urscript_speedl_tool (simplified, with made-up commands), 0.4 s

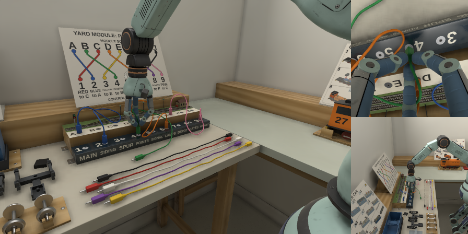R -116 244 646, -1 100 0, -99 -1 13, 8, tips 0 -11 147, 11 6 147, -11 6 147. Base. Camera 326, 1 33 94, 100 -4 0

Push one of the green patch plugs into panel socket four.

speedl(in_tool([0.000, -0.001, 0.019, 0.02, 0.00, 0.00]), a=5)
rq_move(255)
set_thumb([0.000, 0.008, -0.002])
set_index([-0.009, -0.006, -0.003])
set_middle([0.009, -0.005, -0.005])
set_base([0.000, 0.000, 0.000])
